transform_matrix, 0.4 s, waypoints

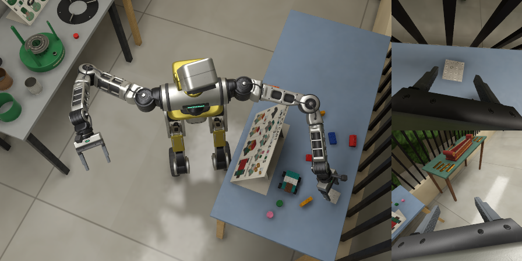R 334 -436 412, 79 22 -57, 26 -97 0, 82. L 480 608 76, 32 40 -86, 78 -63 0, 84. Base. Camera 928 -21 1914, -42 1 -91, 11 99 -4
right matrix: 0.554 0.261 0.790 0.334 0.149 -0.965 0.215 -0.436 0.819 -0.002 -0.574 0.412; gripper: 0.082
left matrix: 0.544 0.776 0.319 0.480 0.667 -0.631 0.397 0.608 0.509 -0.004 -0.861 0.076; gripper: 0.084
base: 0.000 0.000 0.000

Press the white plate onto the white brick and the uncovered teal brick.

right matrix: 0.555 0.261 0.790 0.334 0.149 -0.965 0.215 -0.436 0.818 -0.002 -0.575 0.412
left matrix: 0.518 0.800 0.302 0.478 0.693 -0.600 0.400 0.614 0.502 0.002 -0.865 0.054; gripper: 0.085
